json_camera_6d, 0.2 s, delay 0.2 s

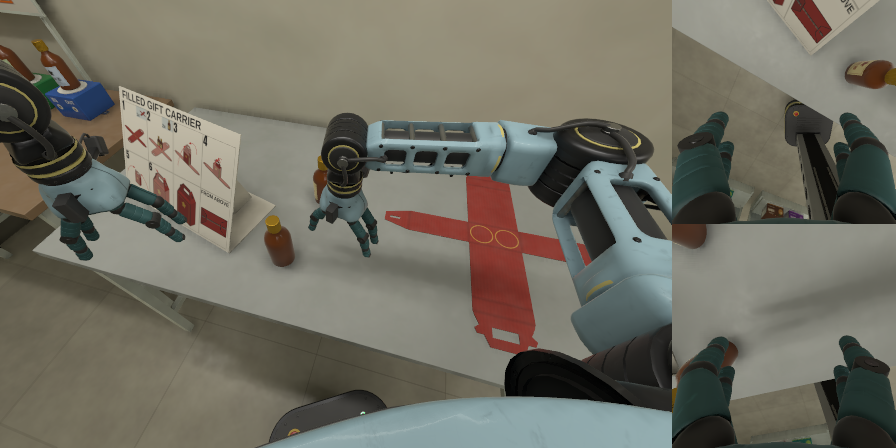R 15 17 565, 0 61 79, 86 40 -31, 112, tips 19 -66 131, 19 66 131, -19 66 131, -19 -66 131. L -321 17 420, 0 61 79, 97 -20 16, 112, tips 19 66 131, 19 -66 131, -19 -66 131, -19 66 131. Base. Camera 1391, 0 -61 -79
{"right": {"position": [0.015, 0.017, 0.565], "rotation": [0.503, -0.685, 0.527, 0.864, 0.399, -0.306], "gripper": 0.112, "thumb": [0.019, -0.066, 0.131], "index": [0.019, 0.066, 0.131], "middle": [-0.019, 0.066, 0.131], "ring": [-0.019, -0.066, 0.131]}, "left": {"position": [-0.321, 0.017, 0.420], "rotation": [-0.254, -0.765, 0.591, 0.967, -0.200, 0.156], "gripper": 0.112, "thumb": [0.019, 0.066, 0.131], "index": [0.019, -0.066, 0.131], "middle": [-0.019, -0.066, 0.131], "ring": [-0.019, 0.066, 0.131]}, "base": [0.000, 0.000, 0.000]}

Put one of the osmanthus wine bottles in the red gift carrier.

{"right": {"position": [-0.023, -0.018, 0.525], "rotation": [0.496, -0.688, 0.530, 0.868, 0.394, -0.302], "gripper": 0.104, "thumb": [0.019, -0.059, 0.131], "index": [0.019, 0.061, 0.131], "middle": [-0.019, 0.061, 0.131], "ring": [-0.019, -0.061, 0.131]}, "left": {"position": [-0.320, 0.017, 0.420], "rotation": [-0.254, -0.766, 0.590, 0.967, -0.200, 0.157], "gripper": 0.112, "thumb": [0.019, 0.066, 0.131], "index": [0.019, -0.066, 0.131], "middle": [-0.019, -0.066, 0.131], "ring": [-0.019, 0.066, 0.131]}, "base": [0.000, 0.000, 0.000]}
